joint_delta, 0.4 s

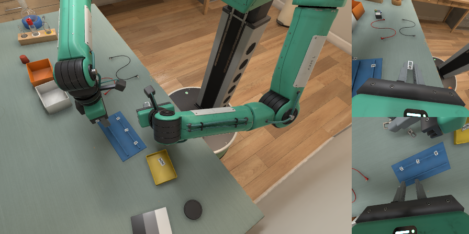R joints 70 6 -92 63 -98 79 -105, 619 36 59, -14 5 -99, 30 95 0, 26. L joints 16 21 -26 93 79 -90 99, 470 73 48, -28 -76 -58, -94 35 0, 15. Torso joints 736. Camera 731 430 631, -43 -37 -82, -75 66 9

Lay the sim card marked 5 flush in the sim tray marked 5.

R509551460561435455398500 L503490493494492507502494
